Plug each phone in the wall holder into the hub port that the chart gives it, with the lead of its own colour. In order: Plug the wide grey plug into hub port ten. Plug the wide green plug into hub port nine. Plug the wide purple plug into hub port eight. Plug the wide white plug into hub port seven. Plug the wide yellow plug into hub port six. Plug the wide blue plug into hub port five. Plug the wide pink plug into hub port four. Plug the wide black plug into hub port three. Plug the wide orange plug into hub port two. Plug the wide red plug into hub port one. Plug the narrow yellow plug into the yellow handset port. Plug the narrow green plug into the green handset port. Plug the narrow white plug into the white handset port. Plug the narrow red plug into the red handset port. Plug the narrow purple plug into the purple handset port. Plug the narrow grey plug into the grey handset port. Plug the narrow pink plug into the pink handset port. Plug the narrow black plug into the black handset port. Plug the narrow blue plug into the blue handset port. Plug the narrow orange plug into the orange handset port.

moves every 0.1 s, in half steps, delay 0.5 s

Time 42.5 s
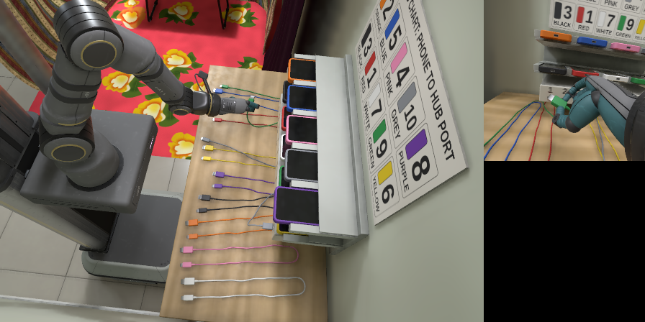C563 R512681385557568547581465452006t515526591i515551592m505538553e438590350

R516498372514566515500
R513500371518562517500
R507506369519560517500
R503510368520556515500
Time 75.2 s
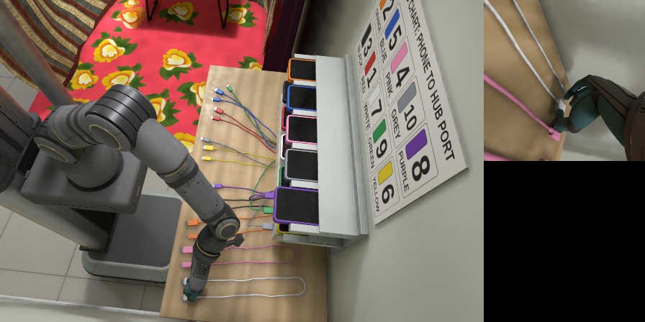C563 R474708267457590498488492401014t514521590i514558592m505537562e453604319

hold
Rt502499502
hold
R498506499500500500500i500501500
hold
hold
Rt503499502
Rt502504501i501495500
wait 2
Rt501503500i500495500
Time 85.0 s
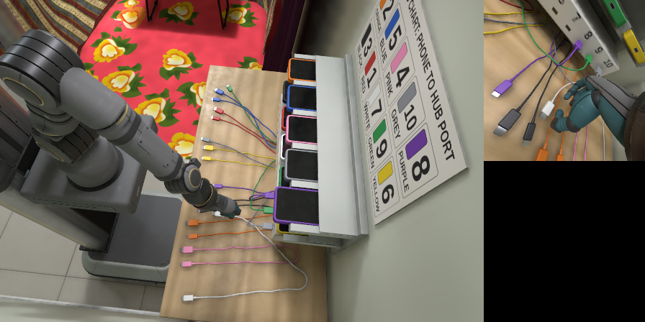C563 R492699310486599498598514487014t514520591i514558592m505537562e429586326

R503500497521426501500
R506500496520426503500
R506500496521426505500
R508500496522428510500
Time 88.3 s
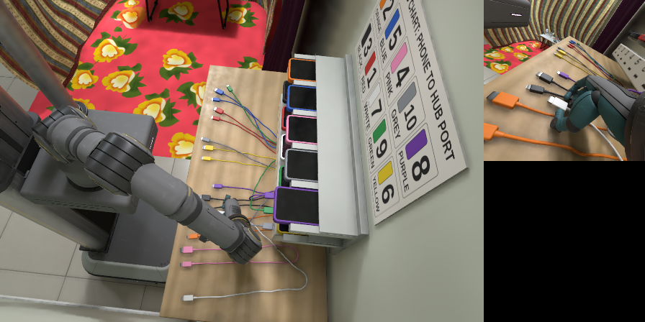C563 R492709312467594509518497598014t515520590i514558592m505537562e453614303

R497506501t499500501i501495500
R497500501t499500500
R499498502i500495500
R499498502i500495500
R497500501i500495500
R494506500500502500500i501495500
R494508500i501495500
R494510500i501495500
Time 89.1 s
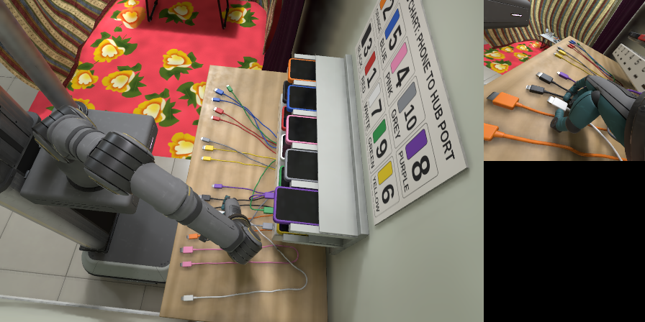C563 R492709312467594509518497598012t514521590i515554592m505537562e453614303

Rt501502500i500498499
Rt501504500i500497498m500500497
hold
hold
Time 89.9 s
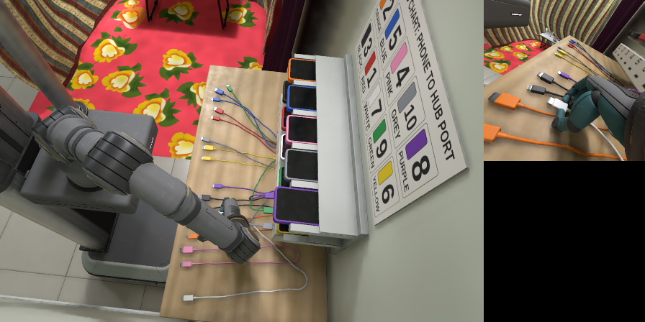C563 R492709312467594509519497598007t513523589i515548592m506537561e452613303

hold
Ri500498498m499500500
Rt501500500i500502499m500500504
Rt501500501i499505499m500500505
Ri500505500m500500502
R497506503i499505500m500500502
Rt501499502i500502500m500500502
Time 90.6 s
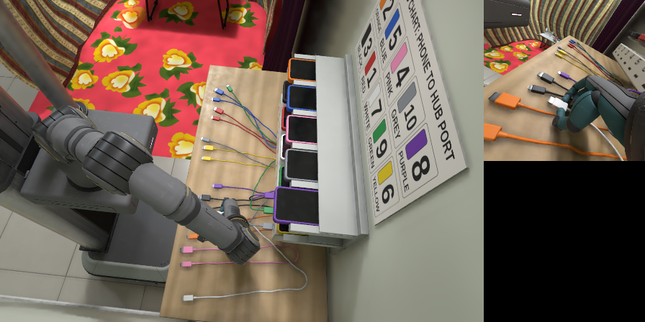C563 R492709312467594509519497598007t514524590i515549593m506537556e452613303

hold
Rt500498502
R497508503
Rt501498502
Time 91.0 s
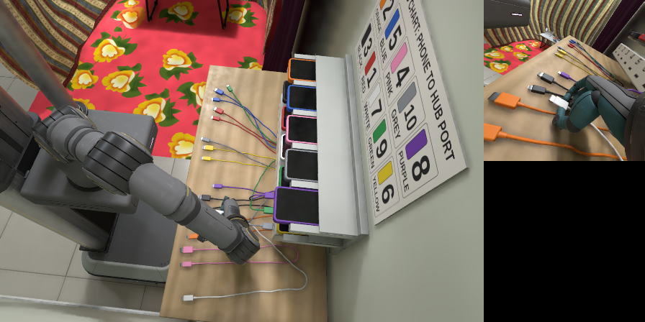C563 R491709312467594509519497598008t514525589i515554592m505537560e452613303

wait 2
R497502501t500504501i500495500
R497498503
R500498506i500495500
R505498510t500499500i500499499
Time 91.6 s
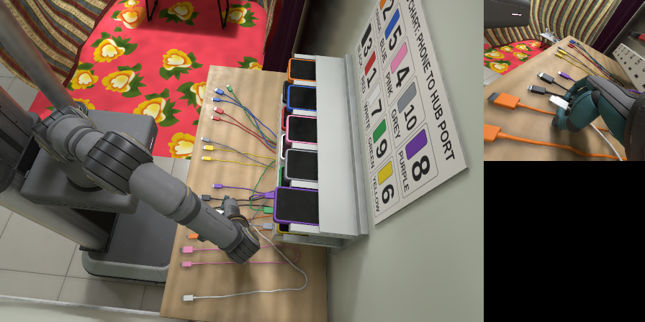C563 R492709312467594509519497598010t514524590i515556592m505537562e452613303

R511500512t501501499i501497498m500500499
R513502513t500503498i501496498m500500497
R509504510
R505506504m500500497
R502508501m500500497
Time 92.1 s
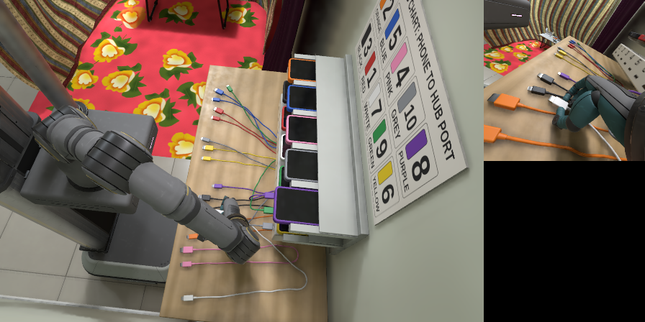C563 R491709312467594509519497598007t514525591i515552592m505537562e452613303

R502508501
Rm500500498
hold
hold
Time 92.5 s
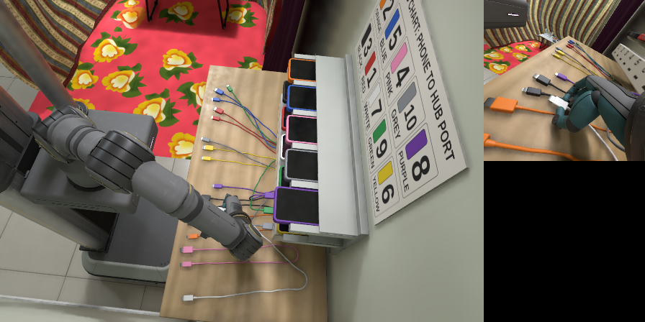C563 R493709314467594509519497598006t515525590i515551591m505537560e453614304

Rt499502500
Rt499501500i500500499m500500502
Rt498499501i499503500m500500505
Rt498498501i499504500
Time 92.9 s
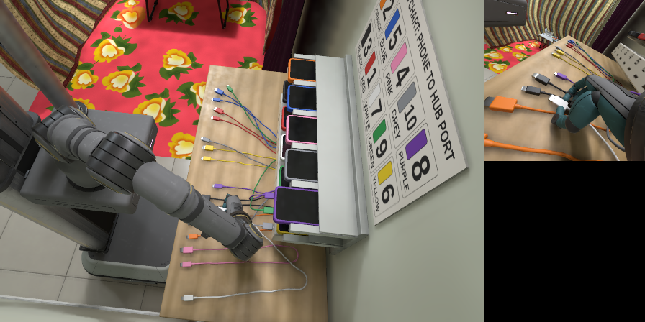C563 R493709314467594509519497598006t516525590i515551591m505537557e453614304

Rm500500504
Ri500503500
Rt497498502
hold
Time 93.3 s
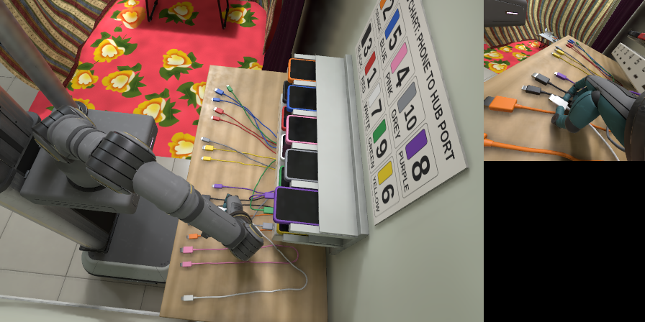C563 R493709314467594509519497598006t516525590i515552591m505537558e453614304

hold
Rt496499502i500499500
hold
hold
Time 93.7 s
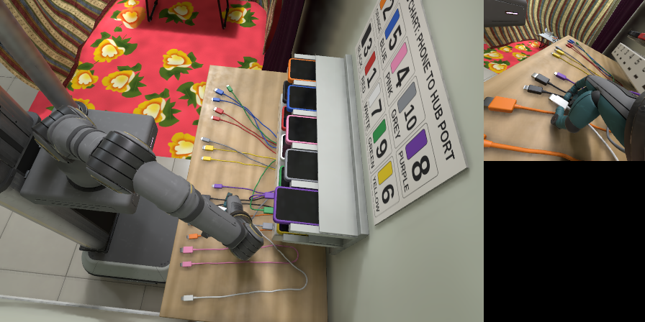C563 R493709315467594509519497598009t516524589i515555591m506536562e453614304

Rt498504501i500495500
R500508500t499504501
Rt499502500
Rt498500500i500499500
Rt499505498i501495497m500500498
Rt500510496i502491495m500500497
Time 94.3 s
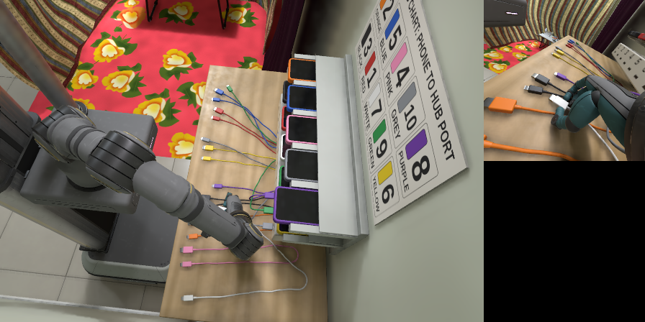C563 R493709315467594509519497598009t516524590i515555591m506536562e453614304

R499504502t500512496i502489494
R499502502i502490495m500500497
R499498502m500500497
R499494502e502496507
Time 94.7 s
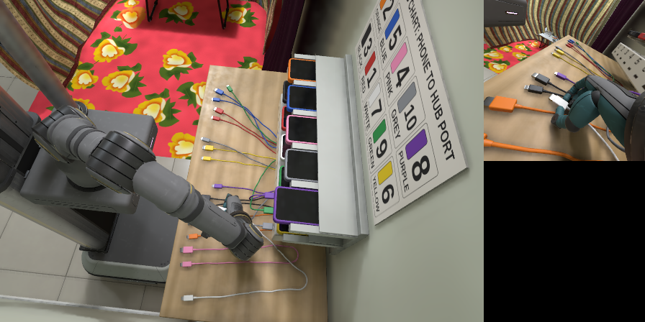C563 R493709314467594509519497598007t516525590i515552592m506536562e453614304

R499488502i502490495m500500497
R500480500
R500474500
R500472500t500511495i501489494m500500498
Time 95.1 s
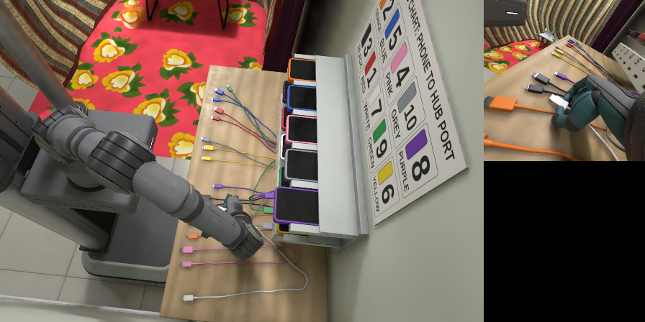C563 R493709314467594509519497598006t516525590i515551591m506537559e453614304

R500478500
R500486500
Rm500501498
hold
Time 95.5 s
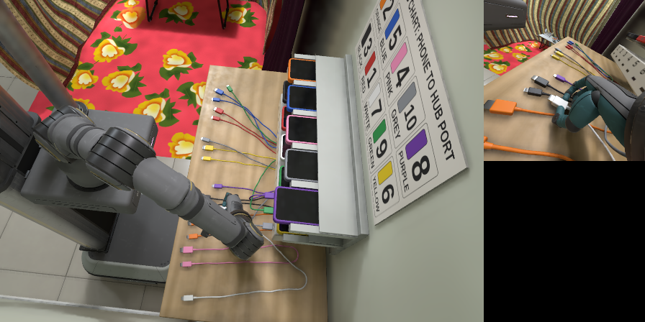C563 R493707315467594509519497598005t516526590i516551591m506537556e453613305

hold
hold
R487482502
R478462503500504500500
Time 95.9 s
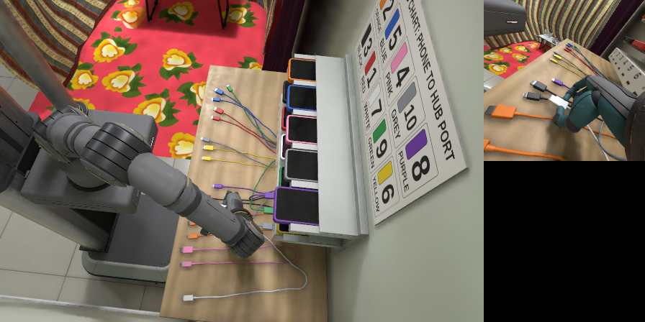C563 R493704315467594509519497598005t515526590i515551592m506537554e452611305

R477444505497522501500
R487436506493542502500
R501436509490558505500
R509440510490566505500
R516448510492568506500
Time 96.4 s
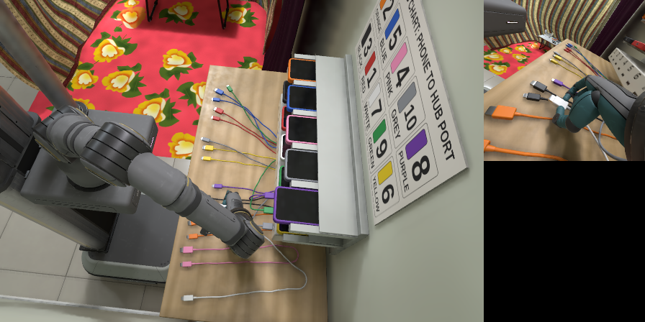C563 R493703315467594509519497598006t515526590i515551592m506538552e452610306

R518458508494568506500
R520466509494568506500
R520474509496570507500
R518480508496570507500
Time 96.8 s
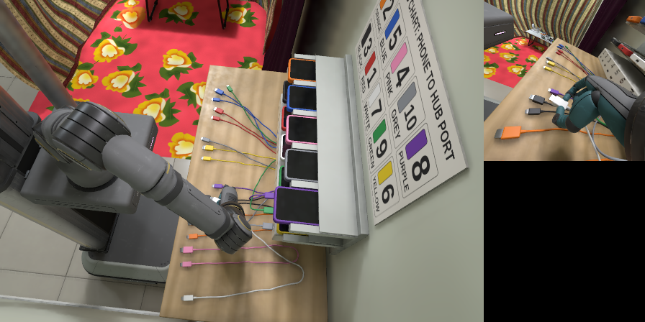C563 R490694316468594512536500593006t515526590i515551592m506538552e444600309

R518484508497570508500
R518488508497568508500
R519490511500570506500
R519492511501570504500
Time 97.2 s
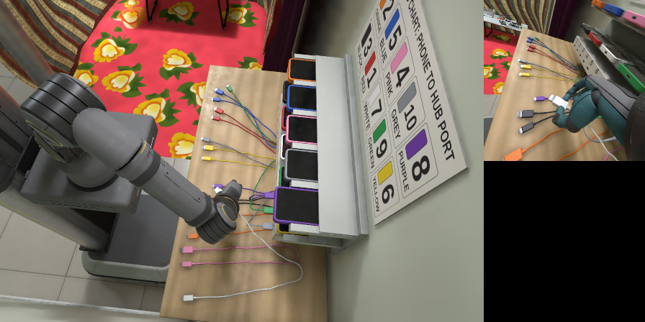C563 R493686318471594520569506572006t515526590i515551592m506538552e436592314

R518494508502570505500
R518496508503570503500
R518498508504570501500
R518498510504570499500
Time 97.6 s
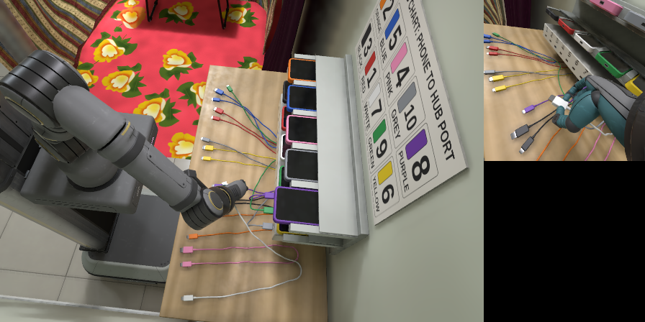C563 R497683320477593529591511539006t515526590i515551592m506538552e431588320

R517498512505568498500
R517498512505568498500
R517500512506568496500
R515500512506570494500
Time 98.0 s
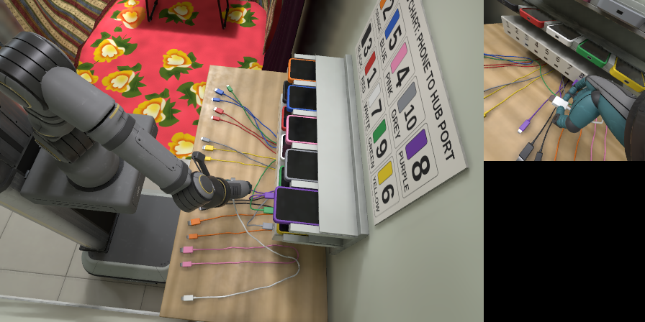C563 R500682321487592537599514500006t515526590i515551592m506538552e426585325

R517500512505570491500
R516500514503570491500
R516502514501570490500
R514504515501568490500e518502521
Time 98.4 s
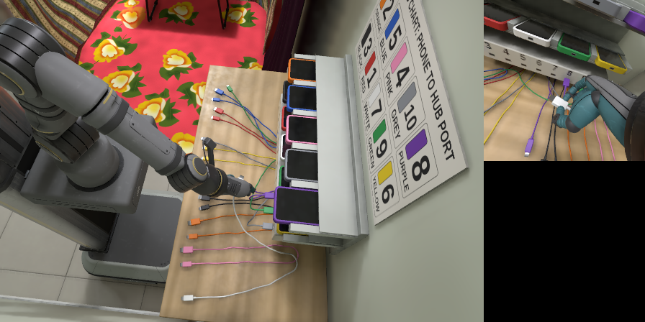C563 R504682324504591542591514462006t515526590i515551592m506538552e422583329

R514506515500568487500
R515508518498568487500
R516512516497568484500
R513518517496568486500
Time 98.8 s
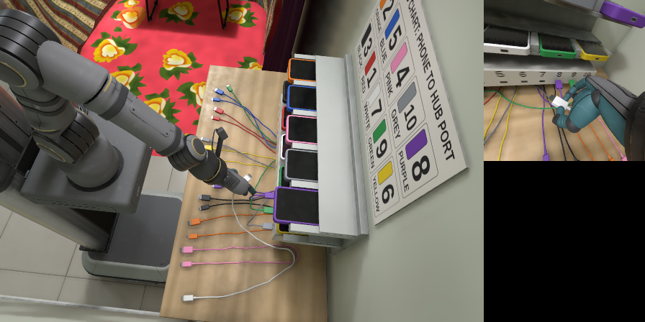C563 R507682325524589539570512429006t515526590i515551592m506538552e421583333

R515522518496566486500
R522532516496558488500
R531542513495548490500
R538546507496530494500
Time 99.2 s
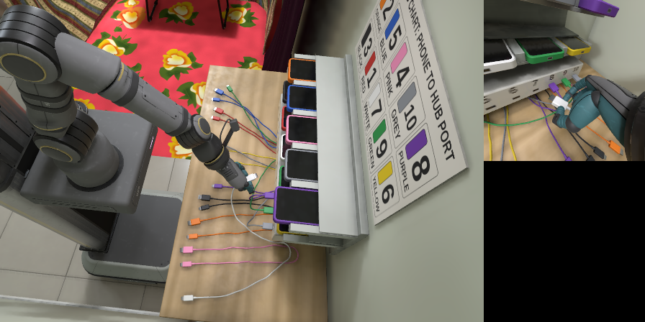C563 R510682328543586526538509408006t515526590i515551591m506538552e425583336

R539540503t499511495
R530526500
hold
hold
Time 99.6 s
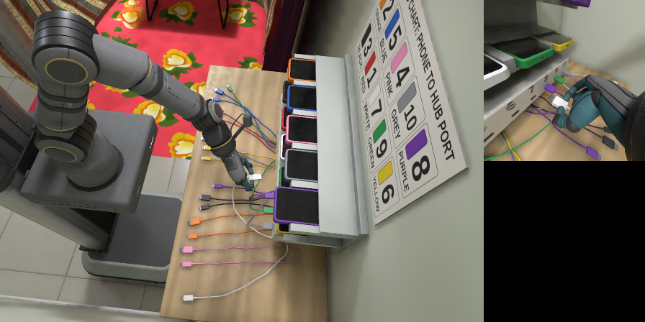C563 R513686330556583505501505400006t515526590i515551591m506538552e436588338

R501500498
hold
hold
R508496496504506499500
